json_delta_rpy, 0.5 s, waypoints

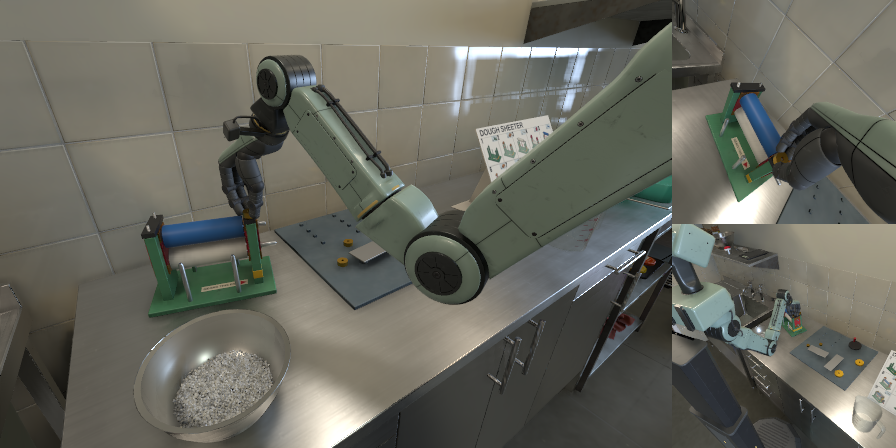R 709 19 192, -1 1 -100, 100 -6 -1, 16, tips 18 38 148, 27 74 150, 5 73 149, -16 70 146. Base. Camera 209 378 448, 55 -71 -45, -79 -61 -2

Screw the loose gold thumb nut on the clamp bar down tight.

{"arm": {"position": {"x": 2.0, "y": 0.9, "z": 0.8}, "rotation": {"roll": -0.2, "pitch": -0.3, "yaw": -17.3}, "grip": 0.01, "thumb": {"thumb_x": 4.2, "thumb_y": 17.5, "thumb_z": -4.9}, "index": {"index_x": -0.1, "index_y": -10.8, "index_z": -2.9}, "middle": {"middle_x": 0.7, "middle_y": -3.6, "middle_z": -1.9}, "ring": {"ring_x": 0.0, "ring_y": -0.1, "ring_z": 0.0}}, "base": {"forward": 0.1, "left": 0.0, "turn_left": 0.0}}
